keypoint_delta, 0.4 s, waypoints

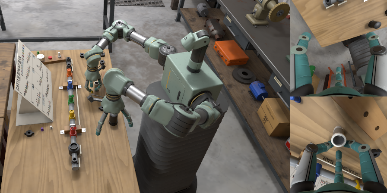R -164 1229 1271, 0 100 0, 37 0 -93, 26, tips 0 -21 146, 18 11 146, -18 10 146. L -21 941 783, 0 100 0, -39 0 92, 142, tips 0 82 147, 71 -41 147, -71 -41 147. Base. Camera 2154, 9 70 71, 99 -13 0

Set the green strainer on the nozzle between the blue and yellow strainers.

R478412472495500521505500478t500489500i510505500m490506500 L500500500500500500500500500 B500500500
